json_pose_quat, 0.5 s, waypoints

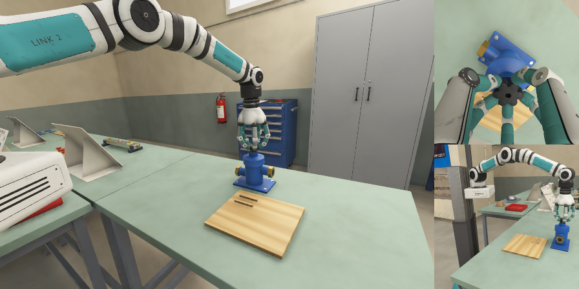R 650 -411 169, -1 0 -100, -68 -74 1, 33, tips 0 -25 145, 26 -11 146, 17 21 146, -11 18 144, -20 -4 145. Base. Camera -103 -452 418, 93 23 -30, 21 -97 -8
{"arm": {"position": [0.650, -0.411, 0.169], "rotation": [0.002, 0.932, -0.363, -0.002], "gripper": 0.033, "thumb": [0.000, -0.025, 0.145], "index": [0.026, -0.011, 0.146], "middle": [0.017, 0.021, 0.146], "ring": [-0.011, 0.018, 0.144], "little": [-0.020, -0.004, 0.145]}, "base": [0.000, 0.000, 0.000]}

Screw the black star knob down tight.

{"arm": {"position": [0.652, -0.411, 0.171], "rotation": [0.004, 0.777, -0.630, -0.001], "gripper": 0.018, "thumb": [0.000, 0.000, 0.129], "index": [-0.008, 0.008, 0.120], "middle": [-0.007, -0.010, 0.120], "ring": [0.006, -0.006, 0.125], "little": [0.014, -0.006, 0.122]}}
